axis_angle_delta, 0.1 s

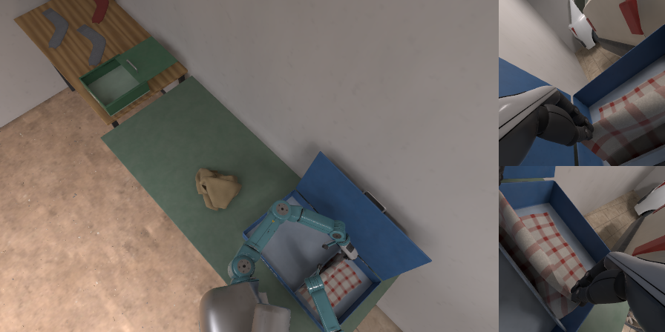R 376 107 163, -21 26 -94, 59 -74 -33, 0, tips 16 46 125, 22 54 127, 3 46 125. L 586 223 163, 6 -7 -100, -62 78 -9, 0, tips 14 -42 125, 21 -46 124, 5 -53 127. Base. Camera -6 84 1827, 12 39 -91, 98 -21 4

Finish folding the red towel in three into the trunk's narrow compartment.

right position: 0.3 -0.6 -1.1; rotation: -0.70 -0.71 0.00 1.1; thumb: 0.2 3.2 -1.7; index: -0.4 -2.7 -1.3; middle: 0.3 -0.9 -0.5
left position: 0.3 -0.6 -1.2; rotation: -0.95 -0.29 -0.08 0.5; thumb: 0.5 -3.2 -1.6; index: -0.3 1.8 -1.0; middle: 0.0 1.4 -0.7
base: 0.0 0.0 0.0
